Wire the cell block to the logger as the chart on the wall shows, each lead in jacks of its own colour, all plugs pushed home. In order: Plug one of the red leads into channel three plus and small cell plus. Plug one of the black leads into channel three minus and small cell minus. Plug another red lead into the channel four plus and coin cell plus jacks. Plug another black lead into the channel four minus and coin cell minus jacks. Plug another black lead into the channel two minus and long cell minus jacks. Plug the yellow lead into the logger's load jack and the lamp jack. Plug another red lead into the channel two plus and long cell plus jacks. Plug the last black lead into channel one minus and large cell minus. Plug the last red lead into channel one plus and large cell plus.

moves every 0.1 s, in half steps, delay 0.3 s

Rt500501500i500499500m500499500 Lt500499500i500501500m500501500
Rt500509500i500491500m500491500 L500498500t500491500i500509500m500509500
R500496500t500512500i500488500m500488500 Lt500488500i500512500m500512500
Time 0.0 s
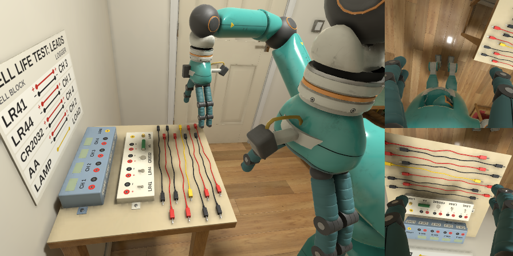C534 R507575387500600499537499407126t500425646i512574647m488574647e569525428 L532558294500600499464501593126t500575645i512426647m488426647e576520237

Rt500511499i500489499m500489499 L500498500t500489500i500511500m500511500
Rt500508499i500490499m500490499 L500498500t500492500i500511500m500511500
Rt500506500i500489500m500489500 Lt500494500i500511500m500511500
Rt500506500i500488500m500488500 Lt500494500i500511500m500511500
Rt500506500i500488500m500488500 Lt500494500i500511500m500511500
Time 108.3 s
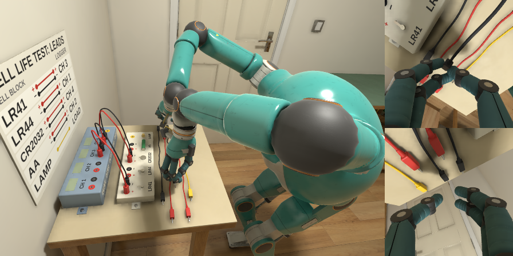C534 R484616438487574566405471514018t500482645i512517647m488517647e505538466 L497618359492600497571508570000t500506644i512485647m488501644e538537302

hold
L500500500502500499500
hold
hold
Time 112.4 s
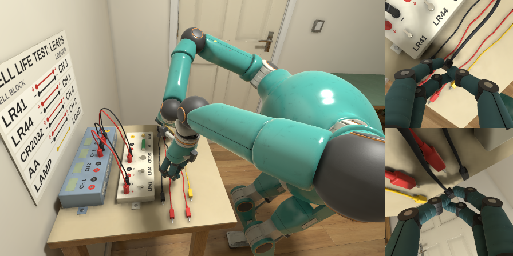C534 R483622439490570570408467520000t500494643i512513647m488498642e503542458 L495613359484597520568496573000t500506644i512485647m488501644e547540290

R498474462458522516500 L454452469524496509500
R496476463458522516500t500511495m500497498 L448464471521496508500
R495474461458522516500 L439476471519496508500
R498476462458522516500 L434486474516496507500
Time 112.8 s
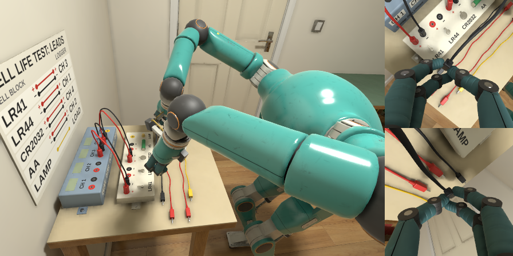C534 R483617431490585551416466541000t500492644i512513647m488500643e506536467 L487603354478591535565487575000t500506644i512485647m488501644e555542283

R498478462458522516500 L431492474515496505500
R499482459458522516500e516492539 L430492472512498504500e472514512
R499486456458522516500e513494534 L431492474512498504500e471514517
R497492453458522516500e510502532 L432494475513496506500e468520517
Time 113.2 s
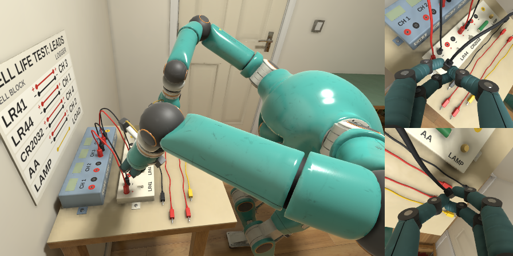C534 R482611422485596524429473565000t500492644i512513647m488499643e509534477 L474597348472584547564480574000t500506644i512485647m488501644e554546282

R496498451458520516500e505506525 L441502491510496506500
R496500451456522517500t500512494i500482492m500496498 L456514517507498503500
R498498450456522517500t500515492i500479491m500493497 L467522538t500488493
R498500450458522516500t500518490i500477489m500491495 L473530549
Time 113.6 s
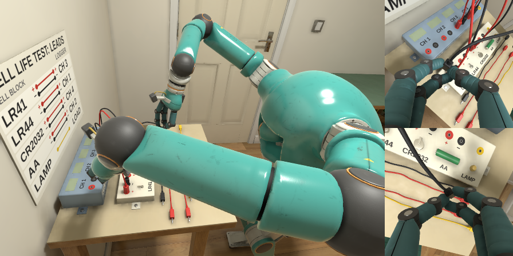C534 R481608410474596493446491583000t500492644i512513647m488499643e511533484 L456595342468577555563474573000t500506644i512485647m488501644e548550285

R498500450460520515500t500517491m500492496 L477530551
R499500452463520515500t500511495i500482492m500497499 L479530550t500489495i500515494
R500500465469516511500t500510496i500483493m500498500 L484524540
R500498481482508506500m500498499 L488514523
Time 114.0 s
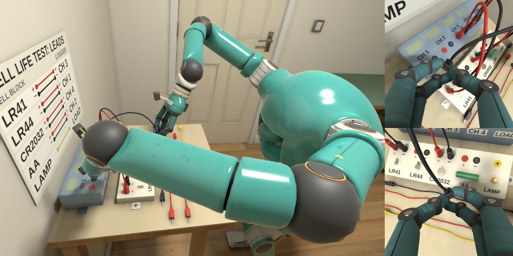C534 R480608399461587472459511590000t500493644i512513647m488498642e511536487 L450600349467575557563473573000t500506643i512485648m488501644e540553291

R499498494492502502500 L494504510
Rt500511495
L501500502
hold
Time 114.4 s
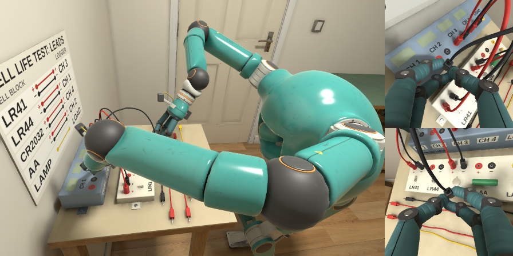C534 R480607391450576458467528590000t500492645i512513647m488499643e509540486 L446605358467576556563473573000t500506644i512485647m488501644e535556296

hold
L491504512499500503500
L483508526500500504500
L478514537500502507500
L476516538500502507500
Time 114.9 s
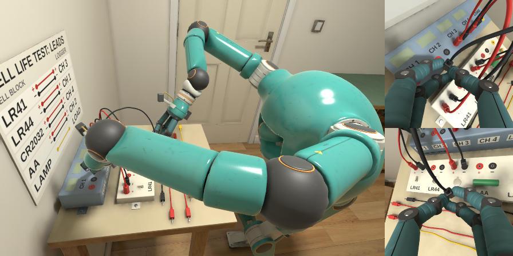C534 R480607391450576458467528590000t500492645i512513647m488499643e509540487 L446605358466575556563474573000t500506644i512485647m488501644e535556296

L481518530499500505500e486504523
L488518519e489504516
L495516508501500502500e494508506
L499518503501500502500e498506501
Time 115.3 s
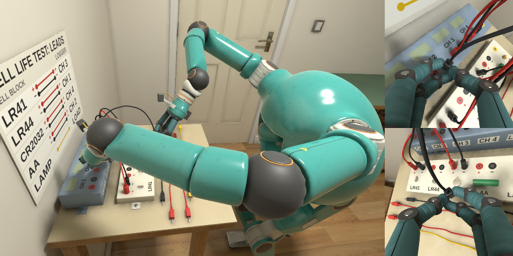C534 R480607391450576458467528590000t500492645i512513647m488499643e509540487 L441608365464574557565476572000t500506644i512485647m488501644e531558301

L500516500e499504498
Re502492496 L500516500
L500514500
Lt500485492i500518493m500509496
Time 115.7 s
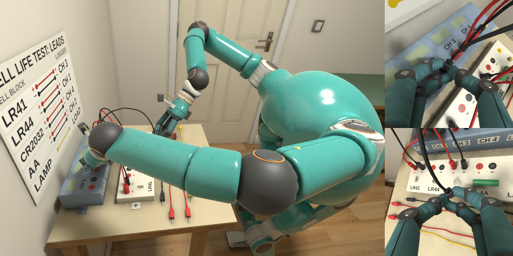C534 R480607391450576458467528590000t500492645i512513647m488499643e509540487 L440612368462573557565478572000t500506644i512485647m488501644e529559303

Lt500482490i500520491m500511494
L500508500t500480488i500522490m500513493
Lt500477485i500525488m500515491
Lt500475483i500527486m500517489
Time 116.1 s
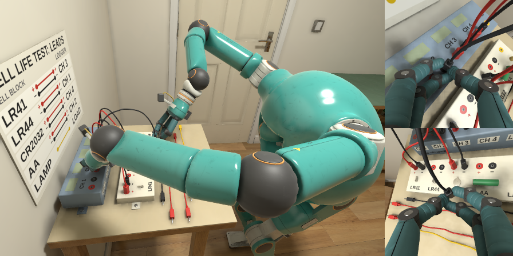C534 R480607391450576458467528590000t500492645i512513647m488499643e509539487 L440613368462573557565478572000t500506644i512486647m488501644e529560303

L500508500t500474482i500528486m500517489
L500514500
L500520500t500475483
L502524499
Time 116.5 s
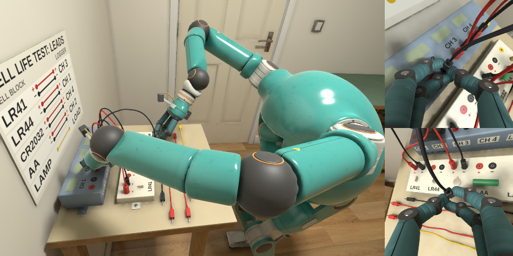C534 R480607391450576458467528590000t500492645i512513647m488499643e509539487 L440613368462573557565478572000t500505643i512486647m488503643e529560303

L502530499
L502532499
L502534499
R497502499
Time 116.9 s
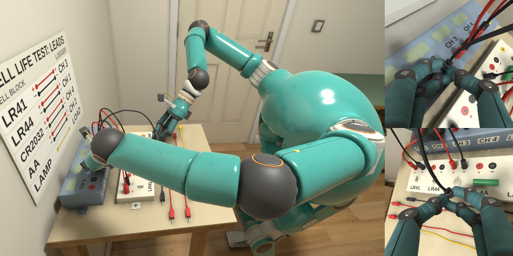C534 R480607391450576458467528590000t500492645i512513647m488499643e509539487 L440614368461572557566478572000t500504642i512486647m488503643e529561303

hold
hold
hold
L503520501t500487493i500515494m500508496
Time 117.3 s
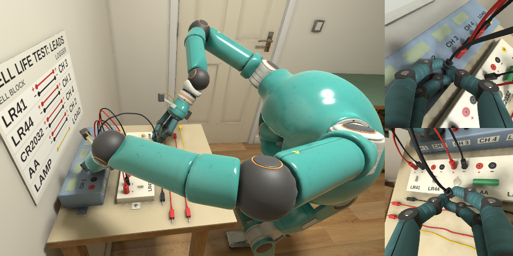C534 R480607391450576458467528590000t500492645i512513647m488499643e509539487 L439615368461572557566478572000t500504642i512486647m488504642e529562303

L504510500t500501500i500501500m500501500
L502504499t500501500i500499500m500499500
L502500499t500502500i500497500m500498500
L502498499t500502500i500496500m500496500
R498500504 L501496497t500504500i500496499m500489501
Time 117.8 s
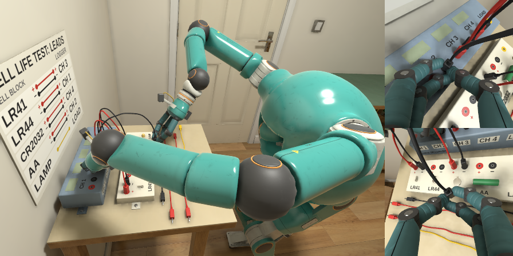C534 R480607391450576458467528590000t500492645i512513647m488499643e509539487 L440615368461572557566478572000t500506643i512485647m488503643e529561303

R490498527503500501500 L503488493t500506501i500498499m500487502
R479498554 L509476488t500506502i500501499m500487503
R468496580503500501500 L514460480t500505502i500504500m500491503
R462498593503502498500e542506578 L519446470t500505502i500503500m500493502
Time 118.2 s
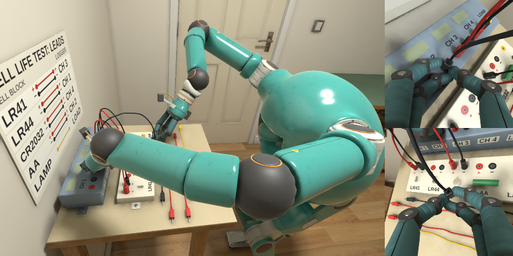C534 R480607391450576458467528590000t500492645i512513647m488499643e509539487 L440615368462573557565478572002t500509643i512481647m488499643e529561303

R461506572e532504553 L530440449
R462512541503500501500 L540442430
R467520511 L542450414
R476524491 L548462413498502497500
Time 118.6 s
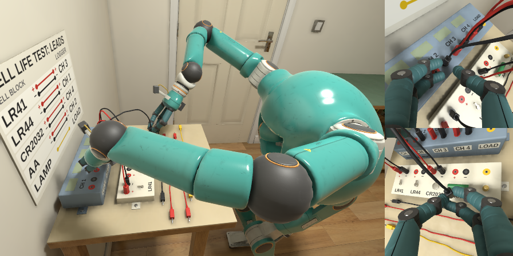C534 R474606405450576460467526591000t500492645i512513647m488499643e516541501 L442608364462573557565478572013t500515645i512482647m488487646e533556299

R487516489 L566478435491506493500e558478456
R495504496 L583488464486510492500e556472464
L598498485480512491500e554472470
L605506496477512488500
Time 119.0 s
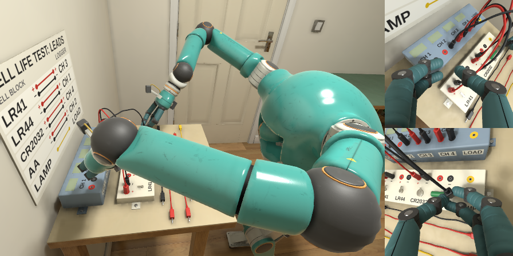C534 R466610412450577461467525591000t500492645i512513647m488499643e516543503 L452596346462574556565478573017t500517646i512483647m488484646e545552287

L607510499473514486500
L608514501469518483500
L606520502466520483500
L603524504465520481500e514480501
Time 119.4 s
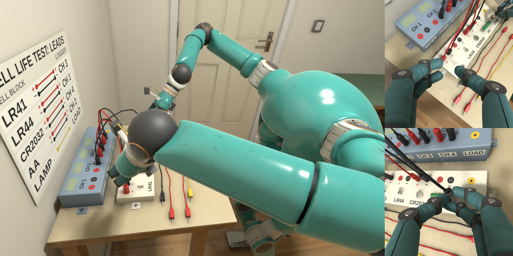C534 R465611411450577461467525591000t500492645i512513647m488499643e515543502 L473595341472583548570484570017t500518646i512483647m488483646e557546280

L597524503465518481500e508480505
L585520503469516483500e501484506
L553514503481510488500
L522506501491506493500
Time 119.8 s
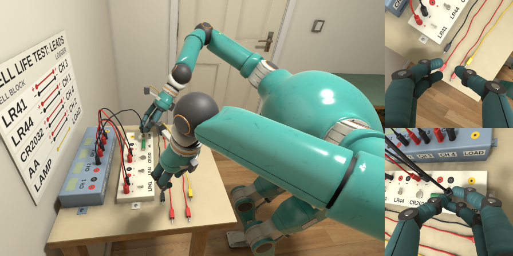C534 R465611411450577461467525591000t500492645i512513647m488499643e515543502 L498599340488595528577491563017t500518646i512483647m488483646e564542278

hold
L501500502
hold
hold
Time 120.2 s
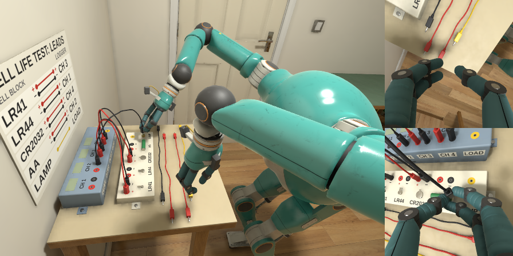C534 R465611411450577461467525591000t500492645i512513647m488499643e515543502 L510602340498599514582494557017t500518646i512483647m488483646e564540278

R488504491
R474508483497500499500
R466512478
R462512476497500499500
R473514481
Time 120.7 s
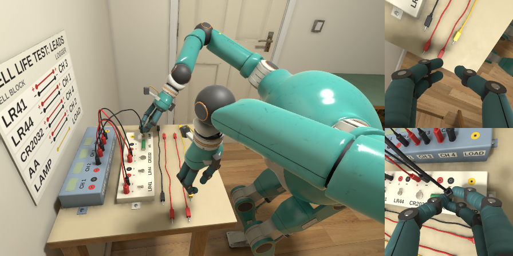C534 R464611410450577461467525591000t500492645i512513647m488499643e515543501 L511602340498599514582494557017t500518646i512483647m488483646e564540279

R484516489
R494516494 L500500500
R497518499
R500518500
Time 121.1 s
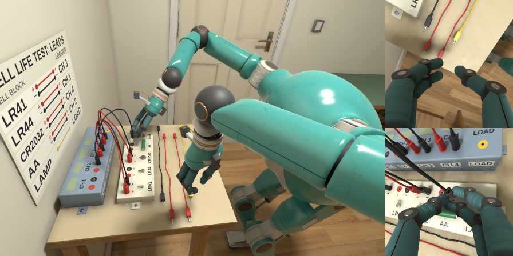C534 R457614406450577460468527591000t500492645i512513647m488499643e511545496 L511602340498599514582494557017t500518646i512483647m488483646e564540279

R500514500t500510495i500482492e498500497
R502510499
R502510499t500513493i500480490m500495497
Rt500517491i500478489m500493496
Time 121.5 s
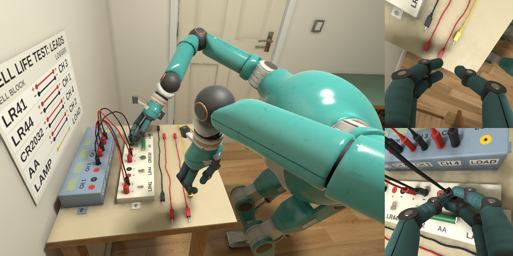C534 R456618405450577459468527591000t500492645i512513647m488499643e509548495 L510602340498599514582494557017t500518646i512483647m488483646e564540279

Rt500520489i500476488m500491494
Rt500522487i500474486m500489493
Rt500525485i500472485m500487493
Rt500526484i500471484m500487492
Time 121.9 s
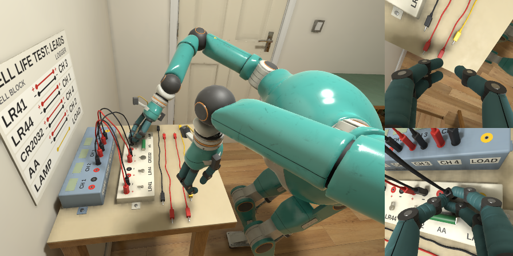C534 R456619405450576459468527591000t500492644i512512646m488498643e509547494 L511602340498599514582494557017t500518646i512483647m488483646e564540278

R500512500
R500518500
R500524500
R501528502
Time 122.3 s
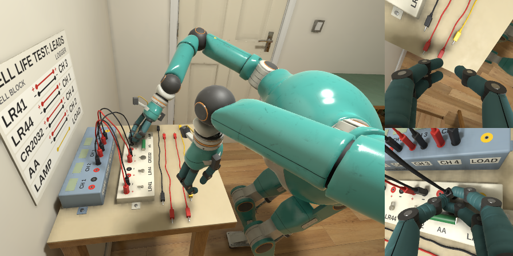C534 R456619405450576459468527591000t500493644i512512646m488496642e509547494 L511602340498599514582494557017t500518646i512483647m488483646e564540278

R501530502
R501530502t500527482i500473487
hold
hold
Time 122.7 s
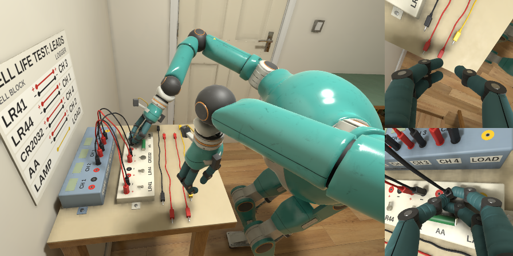C534 R456620405449576459467527590000t500493644i512512646m488496641e509549494 L511602340498599514582494557017t500518646i512483647m488483646e564540279

R503516501t500514493i500485495m500494497
R503510501t500499500i500499500m500500501
R501504502t500498500i500501500m500501500
R503500501t500498500i500502500m500502500
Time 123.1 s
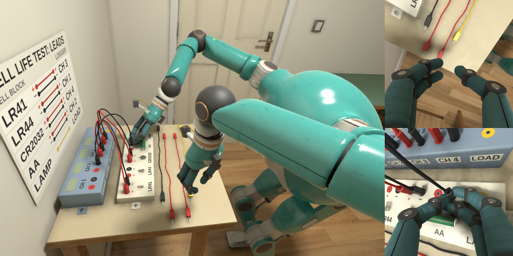C534 R456621405449575459467527590000t500494643i512512646m488496641e508550494 L511602340498599514582494557017t500518646i512483647m488483646e564540279

R502498499t500497500i500503500m500504500
R502496499i500503499m500504500
R505486504m500504500
R510474508
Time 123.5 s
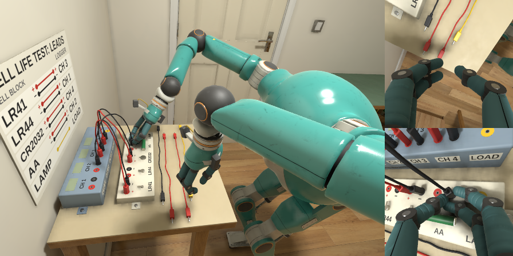C534 R456621405450577459468527591000t500490644i512515647m488497642e509549494 L510602340498599514582494557017t500518646i512483647m488483646e564540278

R518460515t500499500m500507502
R525448522t500496501i500499500m500511503e527468526
R534446529510496497500t500495501m500512504
R538456533521488492500m500510503
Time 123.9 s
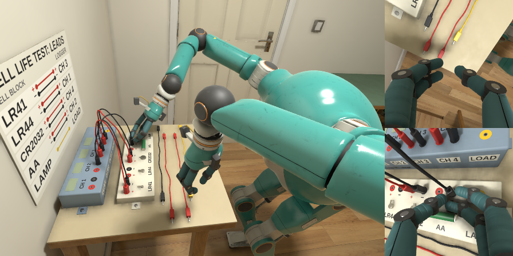C534 R457619405450577459468527591004t500488644i512517646m488501642e510548496 L510602340498599514582494557017t500518646i512483647m488483646e564540278

R539472535532482488500t500497501
R542486535540480485500
R541494534542478484500
R541494534542476484500m500501500
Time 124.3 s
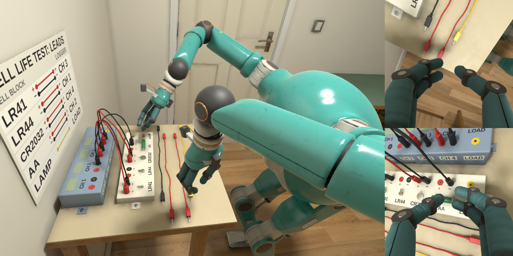C534 R465607412454581463464521591014t500484645i512517646m488513645e516540501 L511602340498599514582494557017t500518646i512483647m488483646e564540278

R538494533542478484500
R537496531544478483500
R535500528544478483500e492476458
R531504525542478484500e489478451
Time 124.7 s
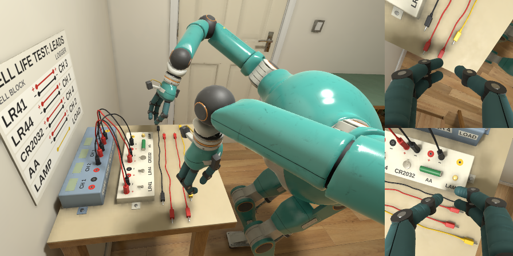C534 R474605420468593483450498587017t500482645i512517646m488516646e517535499 L510602340498599514582494557017t500518646i512483647m488483646e564540278

R528508520542478484500
R527512519542478484500
R526514520542478484500
R526514520542478484500
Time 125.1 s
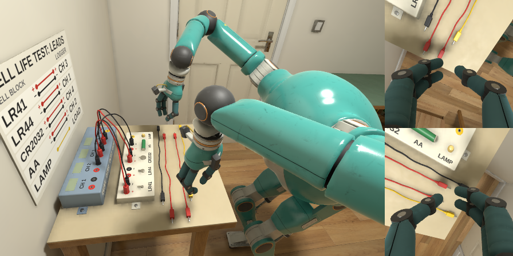C534 R482605427478597507437481575017t500482645i512517646m488516646e516530491 L510602340498599514582494557017t500518646i512483647m488483646e564540279

R527514519542478484500
R527514519542478484500
R527514519542478484500e488502437
R527516519542476484500
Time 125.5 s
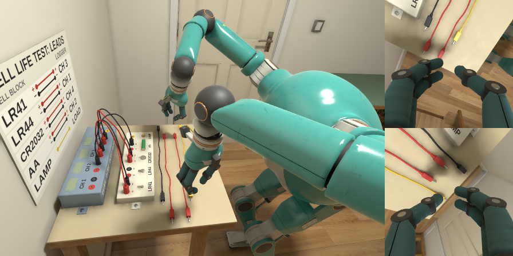C534 R489608432487592538420468551017t500482645i512517646m488516646e512529479 L510602340498599514582494557017t500518646i512483647m488483646e564540279

R526518517538478486500
R524524516532482488500
R515530510521490492500
R507532503510496497500
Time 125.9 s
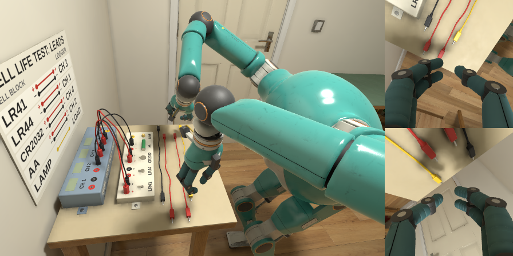C534 R495611437488577563410465525017t500482645i512517646m488516646e509530465 L510602340498599514582494557017t500518646i512483647m488483646e564540279

R501520502
hold
hold
hold
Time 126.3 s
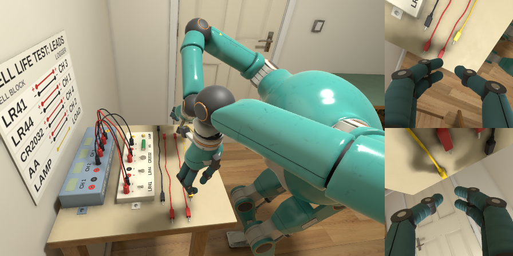C534 R498617440486566574406468511017t500482645i512517646m488516646e506535457 L510602340498599514582494557017t500518646i512483647m488483646e564540279

R497516507
R495534515500502500500
R496540516500504500500
R497540514e492520498
